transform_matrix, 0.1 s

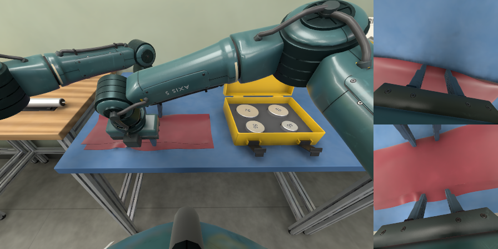R 414 124 844, 34 1 -94, 2 -100 0, 46. L 556 125 838, 0 0 -100, 1 -100 0, 46. Base. Head 0 42. Camera 113 0 1184, 74 0 -67, 0 -100 0
right matrix: 0.940 0.023 0.342 0.414 0.020 -1.000 0.010 0.124 0.342 -0.002 -0.940 0.844; gripper: 0.046
left matrix: 1.000 0.012 -0.002 0.556 0.012 -1.000 0.001 0.125 -0.002 -0.001 -1.000 0.838; gripper: 0.046
base: 0.000 0.000 0.000
head: 0.000 0.732

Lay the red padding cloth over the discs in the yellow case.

right matrix: 0.940 0.023 0.341 0.415 0.021 -1.000 0.010 0.124 0.342 -0.002 -0.940 0.841
left matrix: 1.000 0.012 -0.003 0.556 0.012 -1.000 0.001 0.125 -0.003 -0.001 -1.000 0.834
head: 0.000 0.731
